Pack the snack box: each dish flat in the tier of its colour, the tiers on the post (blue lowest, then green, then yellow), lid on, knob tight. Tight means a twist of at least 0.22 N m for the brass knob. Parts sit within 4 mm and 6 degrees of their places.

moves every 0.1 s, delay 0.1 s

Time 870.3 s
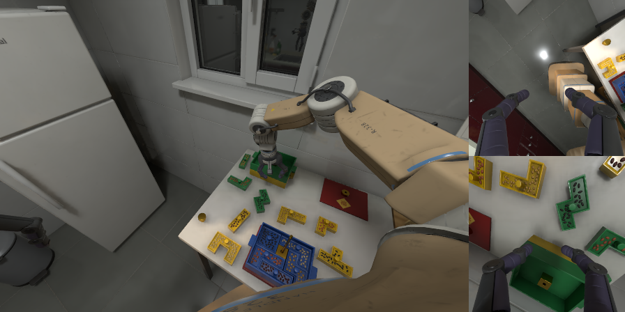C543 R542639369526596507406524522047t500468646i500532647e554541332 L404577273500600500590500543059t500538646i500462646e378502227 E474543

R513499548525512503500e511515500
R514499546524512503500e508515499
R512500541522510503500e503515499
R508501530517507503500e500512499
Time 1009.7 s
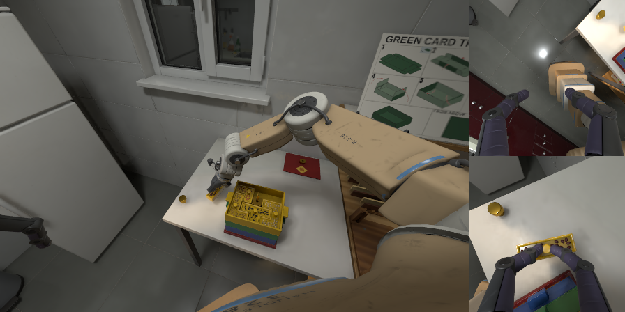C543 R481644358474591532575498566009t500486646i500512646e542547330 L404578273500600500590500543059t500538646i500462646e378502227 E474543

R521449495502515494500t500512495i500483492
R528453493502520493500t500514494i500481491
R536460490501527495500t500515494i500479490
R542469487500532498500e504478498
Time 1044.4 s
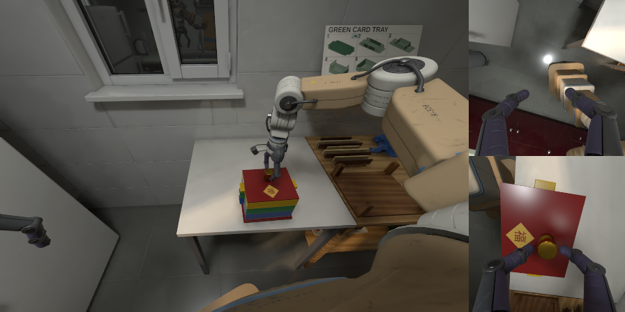C543 R533619355498600500472499596041t500471646i500529647e578530330 L404577273500600500590500543059t500538646i500462646e378502227 E474543

R500499499501441500500e496491500
R500498499501440500500
R500498498501440500500
R500499498501441500500
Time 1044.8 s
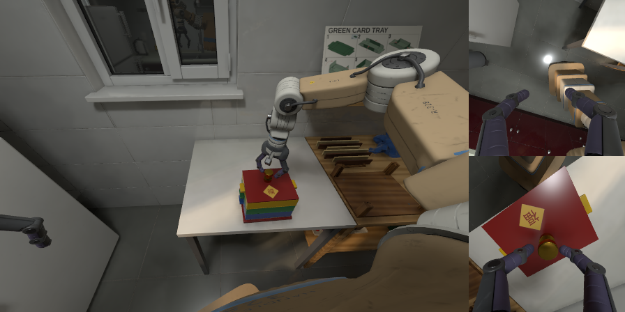C543 R533620355498600500409499541041t500471646i500529647e577527330 L404578273500600500590500543059t500538646i500462646e378502227 E474543

R500499499501441500500
R500498499501440500500
R500498499501440500500
R500498498501441500500e495500501
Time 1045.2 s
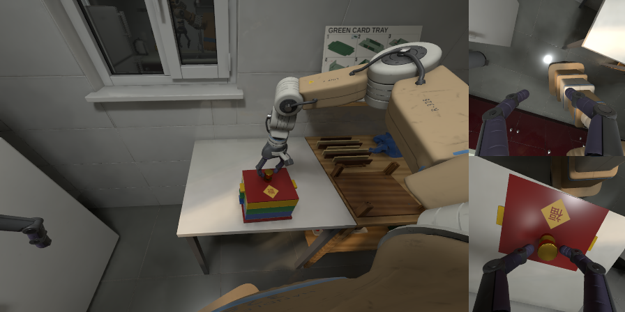C543 R533620355498600500410498456041t500471646i500529647e576525330 L404578273500600500590500543059t500538646i500462646e378502227 E474543

R500498498501441500500
R500499499501441500500
R500499499501441500500e497502501
R500498499501440500500
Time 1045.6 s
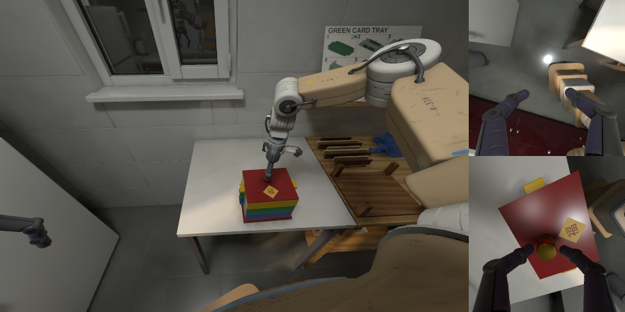C543 R533620355499600499477499403041t500471646i500529647e575524330 L404578273500600500590500543059t500538646i500462646e378502227 E474543

R501499499501441500500e497503501
R500498498501440500500
R500499498501440500500e497502501
R500498499501441500500
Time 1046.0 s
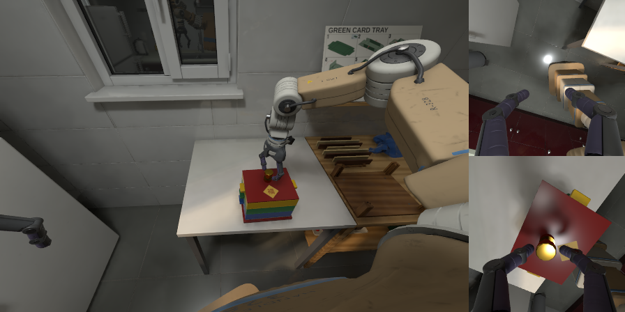C543 R533620354499600500560500420041t500471646i500529647e575524330 L404578273500600500590500543059t500538646i500462646e378502227 E474543

R500499499500441500500e497502501
R500498499500441500500
R500499498501440500500e496502501
R500498498501440500500
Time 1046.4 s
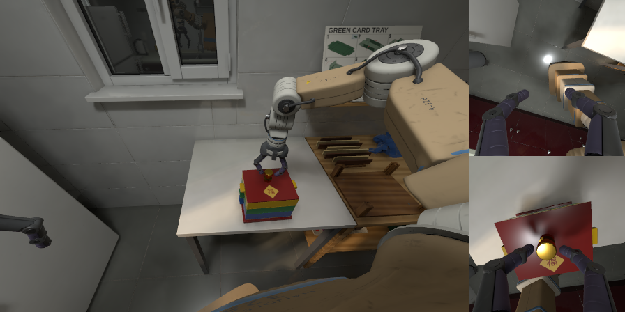C543 R533620355500600499600500495041t500471646i500529647e574524330 L404578273500600500590500543059t500538646i500462646e378502227 E474543

R501498498500445500500t500504501i500495500e496501501
R500498499500465500500
R500499499500487500500t500504500i500495500
Rt500505500i500495500
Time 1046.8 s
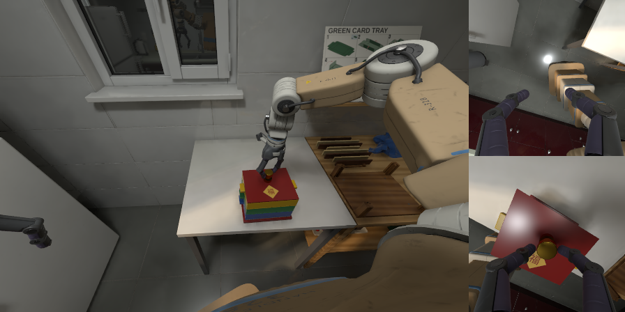C543 R533620354500600500584500555034t500474646i500525647e574525330 L404578273500600500590500543059t500538646i500462646e378502227 E474543

Rt500506500i500495500
R501499499501500500500i500499500
Rt500506498i500490497
R501499499500500500500t500518492i500472488
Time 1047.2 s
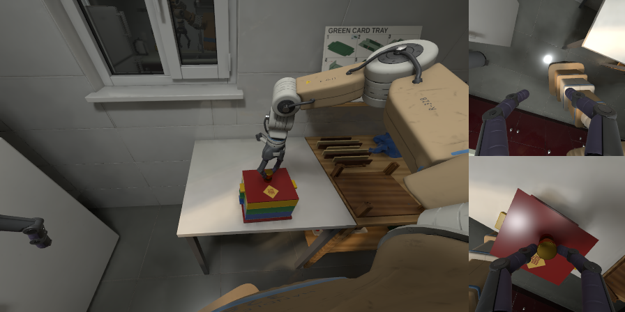C543 R533620355500600500583500555030t500477647i500524647e574525330 L404578273500600500590500543059t500538646i500462646e378502227 E474543

Rt500529485i500458476
Rt500532483i500456473
R500498498500504500500t500532483i500456473
R500498499500523500500
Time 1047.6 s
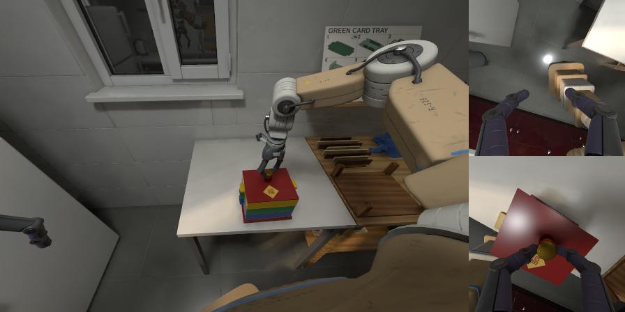C543 R533620354500600500584500554026t500479645i500521646e574525330 L404578273500600500590500543059t500538646i500462646e378502227 E474543

R501498499500543500500t500531484
R501498499500553500500
R501498499500556500500
R501498499500556500500
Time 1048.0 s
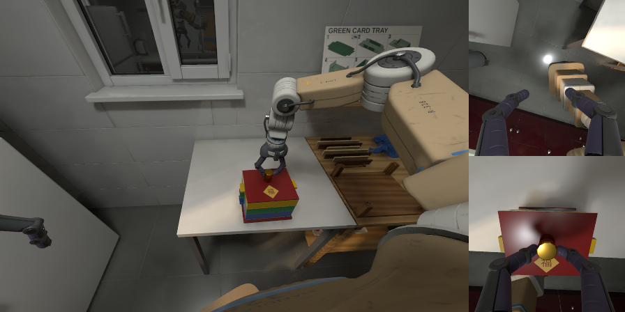C543 R533620354500600499600500496026t500479645i500521646e575527330 L404578273500600500590500543059t500538646i500462646e378502227 E474543

R501498499500556500500e498506501
R501498499500555500500
R501498498500555500500e498497500
R502498498500556500500
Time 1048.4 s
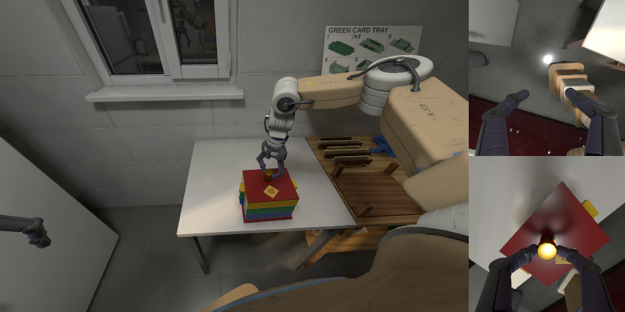C543 R533620355499600500565500424026t500479645i500521646e576530330 L404578273500600500590500543059t500538646i500462646e378502227 E474543

R501498498500555500500e496501501
R501498498499556500500e496501501
R501498498499556500500
R501498498500556500500e497499500
